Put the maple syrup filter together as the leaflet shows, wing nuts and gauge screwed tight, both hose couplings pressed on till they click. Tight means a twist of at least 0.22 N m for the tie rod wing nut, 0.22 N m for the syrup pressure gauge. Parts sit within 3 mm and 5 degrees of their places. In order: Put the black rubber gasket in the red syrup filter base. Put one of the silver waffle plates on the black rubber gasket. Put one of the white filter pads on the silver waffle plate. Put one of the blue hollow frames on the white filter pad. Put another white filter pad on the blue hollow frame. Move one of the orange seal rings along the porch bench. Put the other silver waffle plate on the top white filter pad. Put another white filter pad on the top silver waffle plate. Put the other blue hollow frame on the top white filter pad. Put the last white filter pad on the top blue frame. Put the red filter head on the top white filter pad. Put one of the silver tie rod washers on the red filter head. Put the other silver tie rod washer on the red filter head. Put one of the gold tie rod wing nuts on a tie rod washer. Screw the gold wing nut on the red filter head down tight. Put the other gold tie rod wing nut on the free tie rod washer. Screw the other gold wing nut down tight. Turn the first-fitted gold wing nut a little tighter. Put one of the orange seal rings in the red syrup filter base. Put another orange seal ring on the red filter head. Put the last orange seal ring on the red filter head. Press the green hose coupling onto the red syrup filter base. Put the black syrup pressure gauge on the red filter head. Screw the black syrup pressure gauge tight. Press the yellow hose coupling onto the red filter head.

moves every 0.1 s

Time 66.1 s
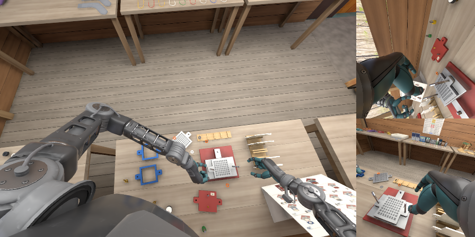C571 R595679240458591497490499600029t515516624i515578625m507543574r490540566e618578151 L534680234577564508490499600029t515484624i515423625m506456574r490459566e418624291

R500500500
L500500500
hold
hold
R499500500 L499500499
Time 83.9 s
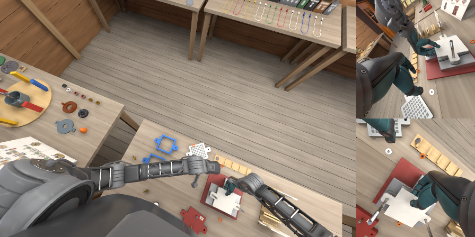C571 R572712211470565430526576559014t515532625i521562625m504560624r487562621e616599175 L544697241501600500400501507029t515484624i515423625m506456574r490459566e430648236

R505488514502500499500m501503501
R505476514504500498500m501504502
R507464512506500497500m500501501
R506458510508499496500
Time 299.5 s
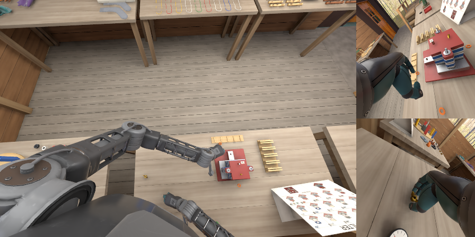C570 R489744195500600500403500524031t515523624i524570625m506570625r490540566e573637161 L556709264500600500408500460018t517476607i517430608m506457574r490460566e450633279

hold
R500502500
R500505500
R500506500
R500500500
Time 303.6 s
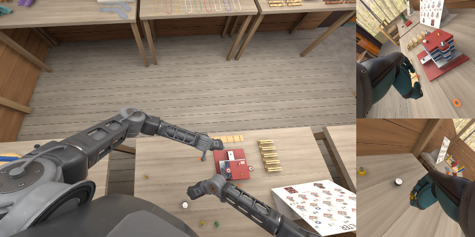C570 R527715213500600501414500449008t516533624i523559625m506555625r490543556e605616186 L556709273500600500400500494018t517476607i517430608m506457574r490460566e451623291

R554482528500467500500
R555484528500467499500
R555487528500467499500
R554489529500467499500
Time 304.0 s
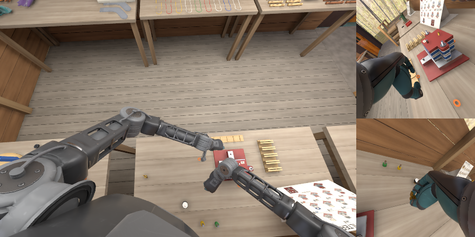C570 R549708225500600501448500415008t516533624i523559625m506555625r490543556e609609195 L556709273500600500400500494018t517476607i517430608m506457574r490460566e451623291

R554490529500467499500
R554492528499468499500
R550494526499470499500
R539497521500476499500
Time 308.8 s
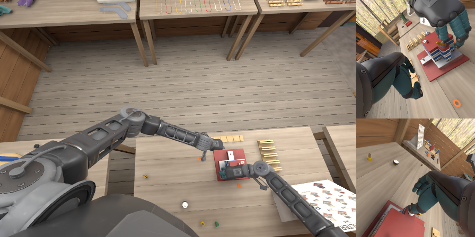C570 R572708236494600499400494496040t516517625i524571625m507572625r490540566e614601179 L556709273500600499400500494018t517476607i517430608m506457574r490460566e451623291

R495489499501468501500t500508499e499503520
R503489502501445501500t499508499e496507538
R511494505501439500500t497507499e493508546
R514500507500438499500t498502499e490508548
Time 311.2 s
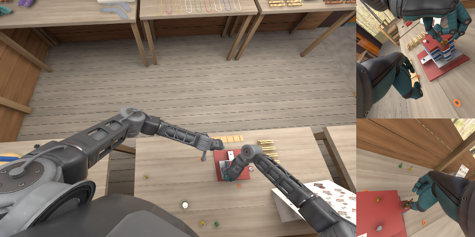C570 R577706238496600495454494412030t516526624i524571625m507572625r490540566e611605200 L556709273500600500400500494018t517476607i517430608m506457574r490460566e451623291

R512511500500446499500t499496500e489504529
R508508498499482499500
R506503496499522499500
R504501492500543500500
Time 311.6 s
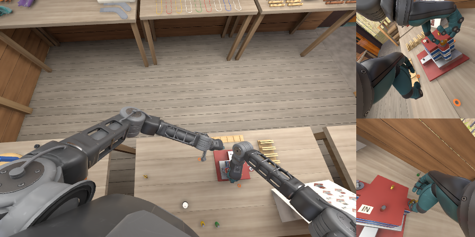C570 R584708235498600494478493403035t513521624i524571625m507572625r490540566e612605202 L561708271500600500400500495018t517476607i517430608m506457574r490460566e456622291

R499501490500547500500
R494501489500548500500t504501500
R489500491500549501500t504502500e509494465
R485500495500549501500t505503500e508491466
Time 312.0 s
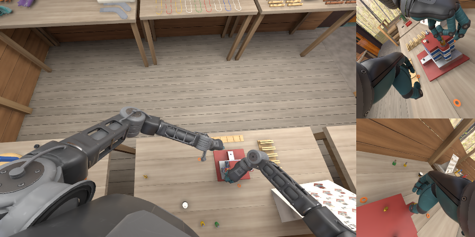C570 R579709234496600496428494431038t513519624i524571625m507572625r490540566e612604190 L556709273500600500400500494018t517476607i517430608m506457574r490460566e451623291

R482500501500548501500t504505500e506492467
R481500507500548501500e503494470
R483500511500545502500t502507500e502495474
R489499509500529502500t501507500
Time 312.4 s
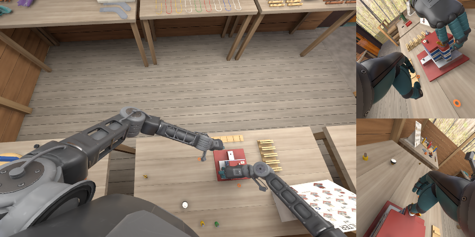C570 R572709236494600500400494501038t517518625i524571625m507572625r490540566e614602178 L556709273500600499400500494018t517476607i517430608m506457574r490460566e451623291

Rt500508500
R496499502501502501500
Rt499506499
Rt498505499
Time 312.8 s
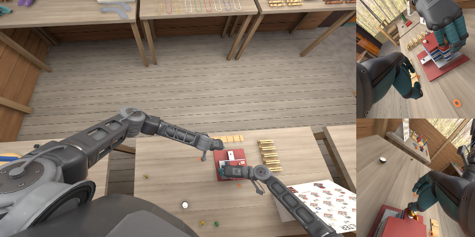C570 R570709237493600501401493511034t518523625i524571625m507572625r490540566e614601176 L556708273500600499400500494018t517476607i517430608m506457574r490460566e450623291

Rt497505499
R500499500500496500500t497503499
R500494497500475499500t497503499
R502489495501453499500t497502499
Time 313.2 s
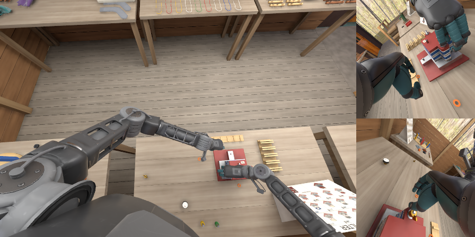C570 R570708237493600500400493497032t517525624i524571625m507572625r490540566e614601178 L556708273500600499400500494018t517476607i517430608m506457574r490460566e451623291

R507490499501442499500t497501499e496506540
R512495504500440499500t496499499e493507548
R515499509500439499500t496497500e490507550
R516503507499439499500t500496501e488506545
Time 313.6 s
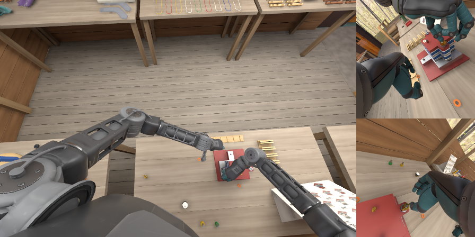C570 R574705237495600497428494431031t514526623i524571625m507572625r490540566e612604196 L556709273500600500400500494018t517476607i517430608m506457574r490460566e451623291

R516507503499439498500e487505538
R513511500500446498500e489504528
R510508497499483499500t501499500
R507504495499523500500
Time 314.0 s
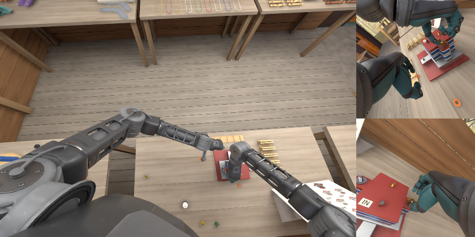C570 R580709238499600494494494400034t514522624i524571625m507572625r490540566e608606206 L555709273500600500400500494018t517476607i517430608m506457574r490460566e451623291

R504501492499544500500
R498500490500547500500
R493500490500548500500e510494466
R489500491500548501500e510492465
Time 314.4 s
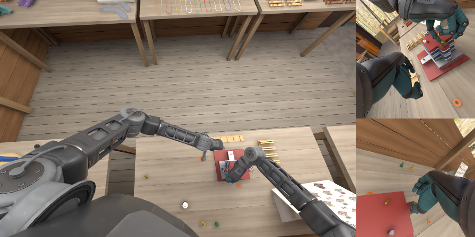C570 R579709235496600495434494425038t513519624i524571625m507572625r490540566e612605194 L556709273500600500400500494018t517476607i517430608m506457574r490460566e451623291

R485500496500548501500t503504500
R482500499499548501500
R482500506500548501500t504506500
R484499511500541501500t503507499
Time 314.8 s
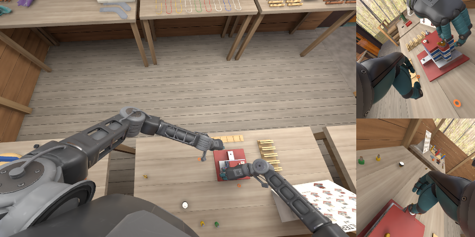C570 R573709235494600499401494485039t515518625i524571625m507572625r490540566e614602180 L556708273500600499400500494018t517476607i517430608m506457574r490460566e450623291

R489494505500505501500t502508499e501497500
R495489498501465501500t500509499e500501523
R504489501502444501500e497506539
R511494505501439500500e493509546
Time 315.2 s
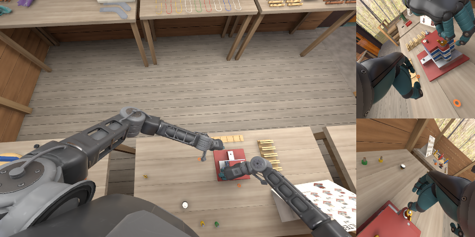C570 R572706235494600498409493458032t519525624i524571625m507572625r490540566e614603186 L556709273500600500400500494018t517476607i517430608m506457574r490460566e451623291

R514499509500438499500t496502500e489508549
R516503508500438498500t497497500e487506546
R515508503500439499500t498496500e487505539
R513510500499446499500t499496500
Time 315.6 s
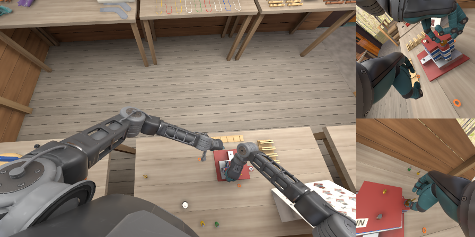C570 R578707238498600495474494404032t515524624i524571625m507572625r490540566e609605203 L556709273500600500400500494018t517476607i517430608m506457574r490460566e451623291

R509508498499482499500
R506503496499522499500
R503501491500543500500t500499500
R499500490500547500500
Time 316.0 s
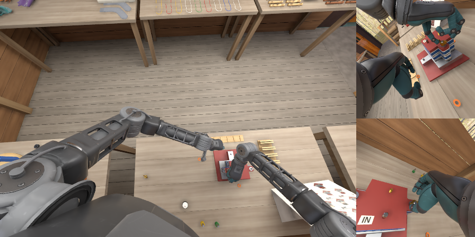C570 R580709237497600494464494407036t513521624i524571625m507572625r490540566e610606201 L556709273500600500400500494018t517476607i517430608m506457574r490460566e451623291

R494500489500548500500t503501500e510494466
R489500491499548501500t504503500e509492466
R485500495500548501500e507494465
R482501500500548501500t504505500e505494466
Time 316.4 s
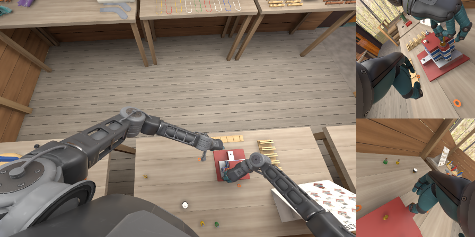C571 R575708229495600496417494445038t514519624i524571625m507572625r490540566e611603182 L554708268500600500400500494018t517476607i517430608m506457574r490460566e449622286

R481500507500548501500t503506500e504493470
R483499511500541501500
R489494505501505501500t501507499
R496489498501465501500t500507499
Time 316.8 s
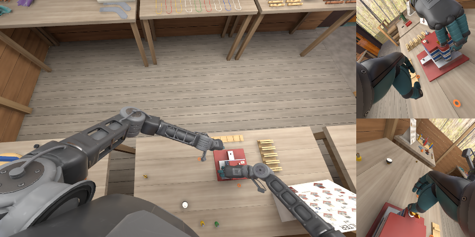C570 R571708236494600499400494496037t518520625i524571625m507572625r490540566e614602179 L556709272500600499400500494018t517476607i517430608m506457574r490460566e451623291

R504489501501444501500t499507499
R510494505500439500500e493507548
R513499508500438499500t496502500e490507551
R516502508500438499500t498497500e489505546
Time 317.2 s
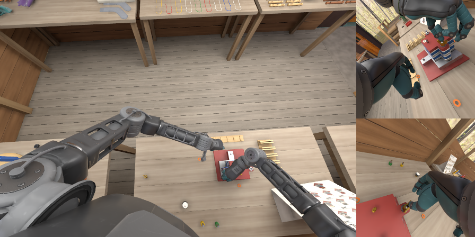C570 R575706237495600496436494423030t517526624i524571625m507572625r490540566e612605196 L556709273500600500400500494018t517476607i517430608m506457574r490460566e451623291

R515507503500439499500t498496500e488505538
R513511501500446499500e489503529
R509509498499482499500
R506504496499522499500
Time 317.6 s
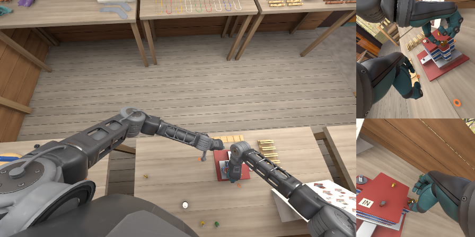C570 R580709238499600494493494400034t515523624i524571625m507572625r490540566e608606206 L556709273500600500400500494018t517476607i517430608m506457574r490460566e451623291

R503500491500543500500
R499500489500547500500
R494500489500548500500t503501500
R490500491499545501500t504502500e509493467
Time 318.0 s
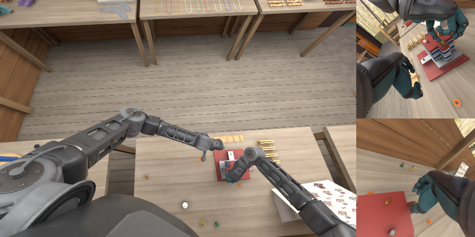C570 R579709235496600496434494425037t512519624i524571625m507572625r490540566e611606193 L556709273500600500400500494018t517476607i517430608m506457574r490460566e451623291

R492500494499529501500t505503500
R496500497500512501500t504505500
Rt503505500
R499500499t502506500
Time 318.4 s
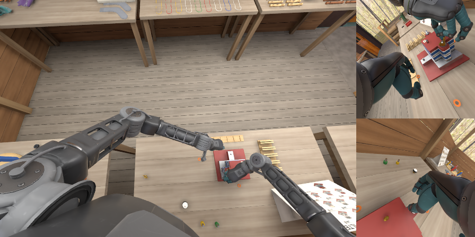C570 R577709233494600496417493445037t516519624i524571625m507572625r490540566e613604188 L556708273500600500400500494018t517476607i517430608m506457574r490460566e451623291

hold
R499500500500501500500t501505500
R493500501500515500500
R486500502500534500500t500504499
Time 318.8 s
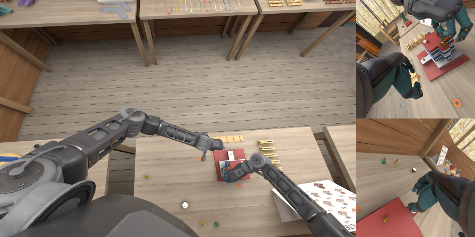C570 R576709234494600497413494452035t518522625i524571625m507572625r490540566e613604187 L556708273500600500400500494018t517476607i517430608m506457574r490460566e451623291

R483500506500545501500t499504499
R483500512500545501500t498504499
R489495509500513501500t498505499e502496496
R496489500501472500500e501499520
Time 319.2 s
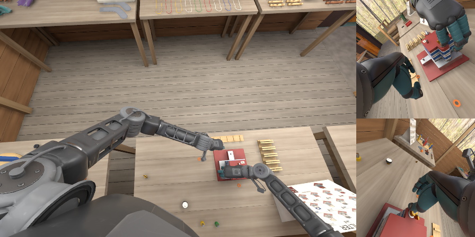C570 R571709236493600499400493497034t517522625i524571625m507572625r490540566e614602178 L556709272500600499400500494018t517476607i517430608m506457574r490460566e451623291

R505488501502447500500t498504499e498503537
R511493504501440500500t497502499
R514498508500439499500t496500500
R516501509500439499500t497497500
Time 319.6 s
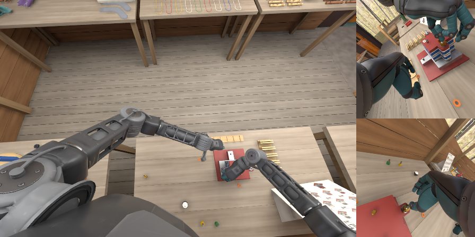C570 R574706237495600496433494426030t515526623i524571625m507572625r490540566e612605194 L556709273500600500400500494018t517476607i517430608m506457574r490460566e451623291

R515507505499439498500t500496501e487505541
R514511501500442498500e489503534
R510509499500474499500
R507504496499516500500
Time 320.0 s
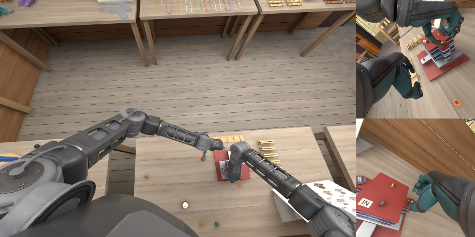C570 R584708236499600494493494400034t515522624i524571625m507572625r490540566e612605204 L560708271500600500400500496018t517476607i517430608m506457574r490460566e456622291

R505501493499541500500
R500500491500547500500
R495500489500548500500t502501500
R490500490499548500500t503502500e509493465
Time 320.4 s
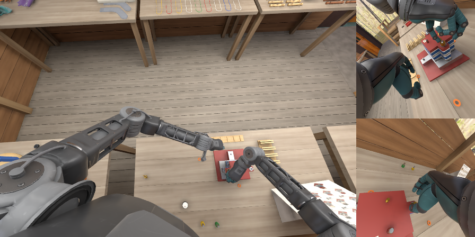C570 R579709235496600495437494423037t512519625i524571625m507572625r490540566e611606194 L556708273500600500400500494018t517476607i517430608m506457574r490460566e451623291

R485500494499548501500t504503499e508491466
R482500500500548501500t504505499e506492466
R482500506500549501500t504506499e504494468
R483500511500546501500e502494473
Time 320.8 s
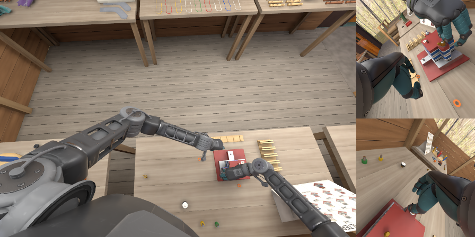C570 R574709234494600498404494473039t515518624i524572625m507572625r490540566e614603181 L556708273500600499400500494018t517476607i517430608m506457574r490460566e450623291

R488495507501513501500t502507499e501497493
R494489499501471501500t500508499e500501517
R503489500501446501500t499508499e497506536
R510493504501440500500t497506500e493508545
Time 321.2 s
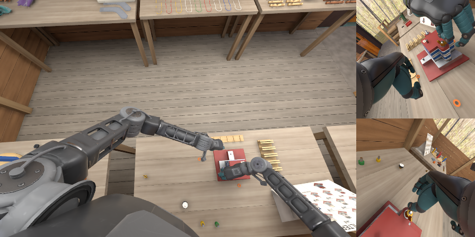C570 R572706235494600498408493462032t519524624i524572625m507572625r490540566e614603185 L556708273500600500400500494018t517476607i517430608m506457574r490460566e451623291

R514498508501439499500t496503500e490508548
R516502508500438499500t497498500e488507546
R515507504499439499500t499496500e487506540
R513510501500442498500t499495500e488504532
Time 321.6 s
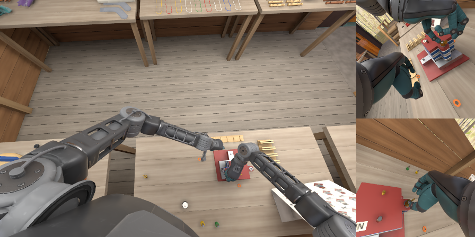C570 R578707238497600494470494405032t515525624i524572625m507572625r490540566e609606203 L556709273500600500400500494018t517476607i517430608m506457574r490460566e451623291

R510509499500474499500
R507504496499515500500
R504501493499540500500
R500500490500547500500
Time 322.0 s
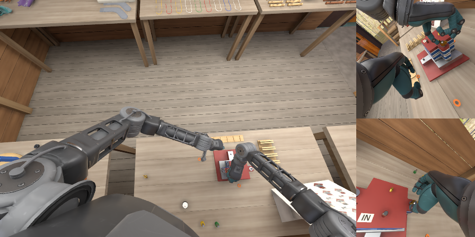C570 R580710237497600494467493406036t512520624i524571625m507572625r490540566e609607202 L556709273500600500400500494018t517476607i517430608m506457574r490460566e451623291

R495500490500548500500t503502500
R491500490500548500500t504503501e510493465
R485500495500548501500t505504501e508492466
R482500499500548501500e506493467
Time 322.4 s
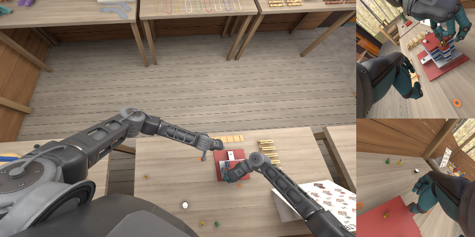C570 R578709234495600497419494442038t513518625i524572625m507572625r490540566e613604187 L556709273500600500400500494018t517476607i517430608m506457574r490460566e451623291

R481501505500548501500t504506500e503494469
R482500511500548501500t503507499e502495473
R487500518500548502500t501507499e501495477
R491499521501546502500t500507499
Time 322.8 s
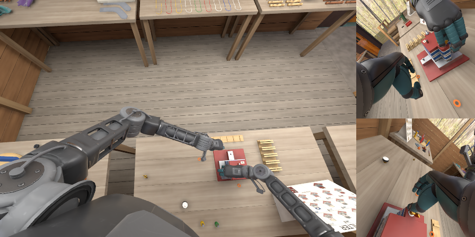C570 R571710238494600500401494516037t519520625i524572625m507572625r490540566e614602176 L556709273500600499400500494018t517476607i517430608m506457574r490460566e451623291

R495494515501528501500t498507499
R497488505501505500500t496507499
R499488499501494500500t495506498
R499493498t495503499
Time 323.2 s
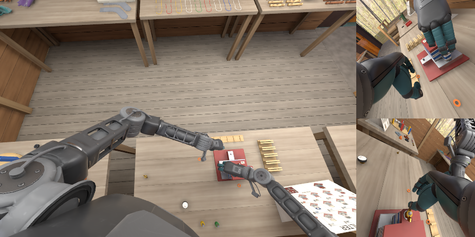C570 R570706241494600503407493536031t518526624i524571625m507572625r490540566e615599173 L556709273500600500400500494018t517476607i517430608m506457574r490460566e451623291

R499498499t496500499
R499500499500499500500t499496501
R500500499t501495501
R500500500500499500500t501496501
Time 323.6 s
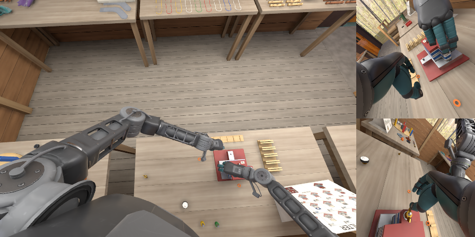C570 R570706241494600503406493534032t514524624i524571625m507572625r490540566e615599172 L556709273500600500400500494018t517476607i517430608m506457574r490460566e451623291

hold
hold
B499502502
B496508511
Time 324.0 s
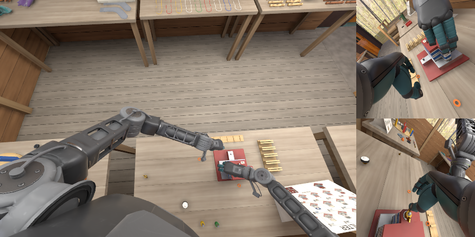C570 R570706241494600503406493533034t515522624i524571625m507572625r490540566e615599173 L556709273500600500400500494018t517476607i517430608m506457574r490460566e450623291

B490517525
B483528540
B479539553
B477548563
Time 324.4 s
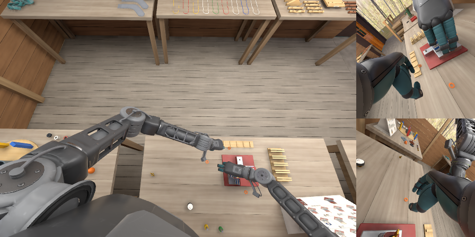C570 R569712244494600502405493531034t515522624i524571625m507572625r490540566e616605178 L554715276500600499400500491018t517476607i517430608m506457574r490460566e449629291

B476554570
B477559574
B480560575
B484558572
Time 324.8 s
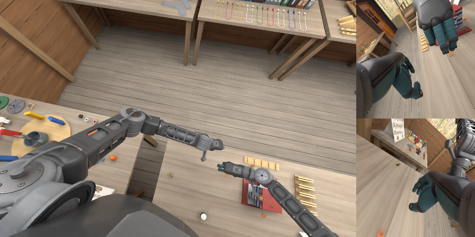C570 R568708240494600503406493533034t515522624i524571625m507572625r490540566e611601177 L553711272500600499400500493018t517476607i517430608m506457574r490460566e442625289

B489554566
B493546557
B496537545
B499525532
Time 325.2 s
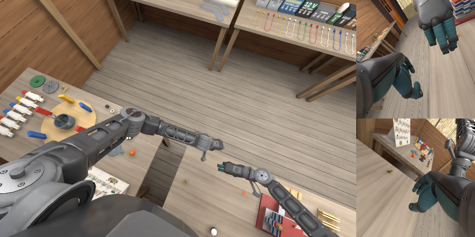C570 R567708241494600503406493534034t515522624i524572625m507572625r490540566e612601175 L554711273500600500400500494018t517476607i517430608m506457574r490460566e446625292

B500513517
hold
hold
hold
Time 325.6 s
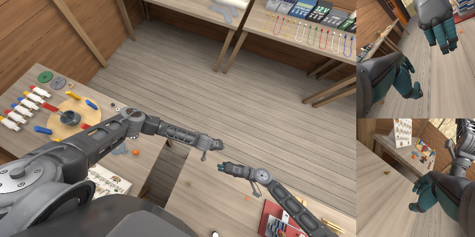C570 R572707242494600503406493534034t515522624i524571625m507572625r490540566e617600173 L559710274500600499400500495018t517476607i517430608m506457574r490460566e454624293

hold
hold
hold
R490506495500497500500t500502500
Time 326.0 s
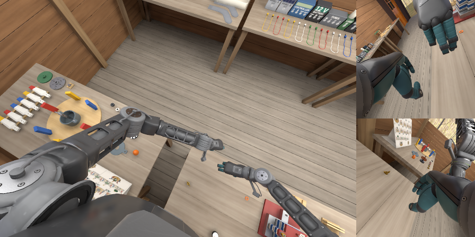C570 R572707242494600503406493534034t515522624i524571625m507572625r490540566e617600173 L559710274500600500400500495018t517476607i517430608m506457574r490460566e454624293

R477512490500493499500t500506499i500498500m500498500r500500499
R463519484500488498500t500501500i500501500m500501500r500500501
R456523480500485498500t500504499i500498500m500498500r500500499
R451526478500484498500t500498500i500499500m500499500r500500501
